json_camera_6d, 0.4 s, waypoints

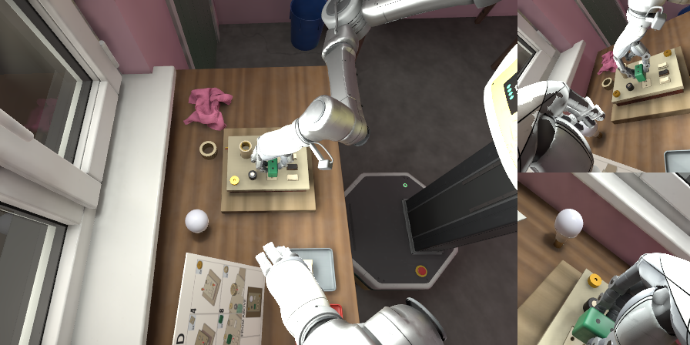R 37 -18 806, 2 37 93, -100 2 1, 20, tips 16 32 134, 25 69 136, 7 69 135, -11 47 60. L 63 197 549, 2 37 93, 50 80 -33, 104, tips 9 10 133, 25 -112 135, 6 -113 135, -11 -113 131. Base. Camera 871, -3 -37 -93
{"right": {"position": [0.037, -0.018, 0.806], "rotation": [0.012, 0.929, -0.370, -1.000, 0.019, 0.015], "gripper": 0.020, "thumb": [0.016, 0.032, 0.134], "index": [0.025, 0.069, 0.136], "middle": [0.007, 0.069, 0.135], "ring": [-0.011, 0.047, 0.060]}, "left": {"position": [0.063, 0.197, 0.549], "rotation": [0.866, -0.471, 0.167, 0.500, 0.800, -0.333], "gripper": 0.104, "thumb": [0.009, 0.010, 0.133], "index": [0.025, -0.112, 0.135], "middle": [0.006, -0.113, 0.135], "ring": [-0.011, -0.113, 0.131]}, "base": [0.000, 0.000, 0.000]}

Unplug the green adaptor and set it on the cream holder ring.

{"right": {"position": [0.036, -0.021, 0.798], "rotation": [0.012, 0.930, -0.368, -1.000, 0.020, 0.018], "gripper": 0.006, "thumb": [0.018, 0.059, 0.125], "index": [0.024, 0.055, 0.131], "middle": [0.006, 0.056, 0.130], "ring": [-0.011, 0.047, 0.060]}, "left": {"position": [0.061, 0.197, 0.549], "rotation": [0.866, -0.472, 0.166, 0.500, 0.799, -0.334], "gripper": 0.104, "thumb": [0.009, 0.010, 0.133], "index": [0.025, -0.112, 0.135], "middle": [0.006, -0.113, 0.135], "ring": [-0.011, -0.113, 0.131]}, "base": [0.000, 0.000, 0.000]}
